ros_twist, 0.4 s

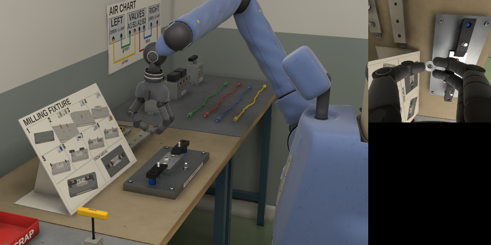R 604 27 123, 8 -1 -100, -99 13 -8, 15, tips 0 -21 159, 15 16 160, -15 17 160. Base. Camera 134 1724 766, 19 -92 -33, -98 -21 2

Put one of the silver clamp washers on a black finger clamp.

twist: {linear: {x: -0.122, y: 0.231, z: -0.020}, angular: {x: -0.01, y: -0.03, z: -0.01}}
gripper: {position: 0.000}
thumb: {thumb_x: 0.000, thumb_y: 0.000, thumb_z: 0.000}
index: {index_x: 0.000, index_y: 0.000, index_z: 0.000}
middle: {middle_x: 0.000, middle_y: 0.000, middle_z: 0.000}
cmd_vel: {linear: {x: 0.000, y: 0.000}, angular: {z: 0.000}}
